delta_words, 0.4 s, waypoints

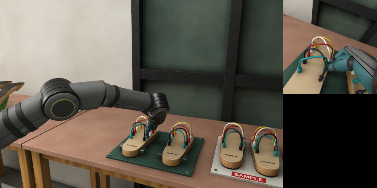R 25 389 861, -39 89 23, 51 0 86, 0, tips 13 35 106, 14 44 106, 5 37 56. Base. Camera 454, 0 26 97, 100 1 0

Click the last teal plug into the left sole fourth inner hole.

R down 2 tipaway 0t500508498i501494498m500500503 B500500500
